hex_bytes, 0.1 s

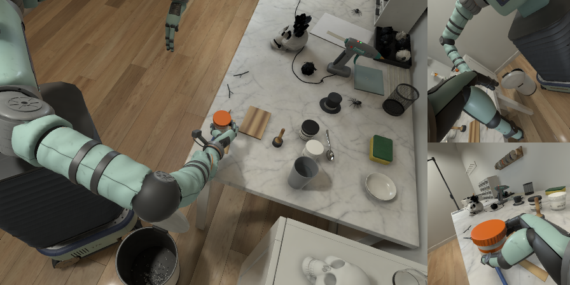R 80 775 571, -19 42 89, 97 -8 24, 44, tips 15 12 105, 17 69 106, 4 68 107. L -90 639 819, 0 100 0, 16 0 99, 81, tips 13 10 103, 18 -89 104, 4 -90 105. Camera 1593, 6 84 54, 100 -7 0

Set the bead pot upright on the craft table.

79A87673272D7D585BA4B8008008008008008008008008007FF800800800800800008800800800800800800800800800
